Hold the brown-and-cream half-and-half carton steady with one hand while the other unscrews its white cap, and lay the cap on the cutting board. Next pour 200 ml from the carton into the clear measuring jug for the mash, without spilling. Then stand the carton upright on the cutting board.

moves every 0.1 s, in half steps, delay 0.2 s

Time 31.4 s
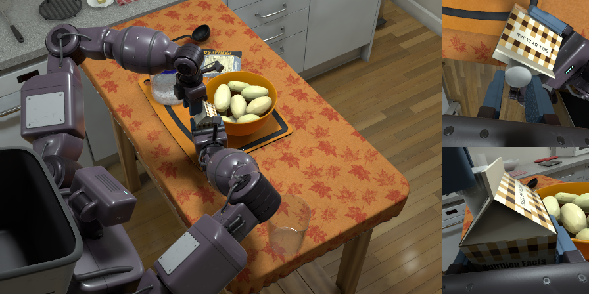C548 R479816562481500598598500519069e510766449 L471798554499600500560500420029e387750573

hold
L500500502500500500510
L500500502502500500507
hold
hold
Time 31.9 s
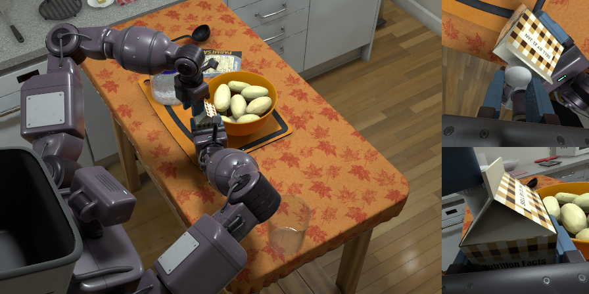C548 R479816562481500598598500519069e510766449 L471798554500600500567500425029e387750573

L500500500500500500500
L498500502500522500500
L496500504500554500500
L494500510500584502500
L496500512500602502500e498506502
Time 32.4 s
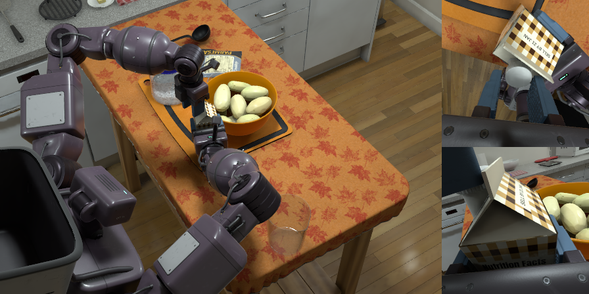C548 R479816562481500598598500519069e510766449 L471798555500600500554500416036e386751574

L498500512498604500500e498506502
L500498510498598500500e496504502
L500500508500572500500
L502500504502538500500
hold
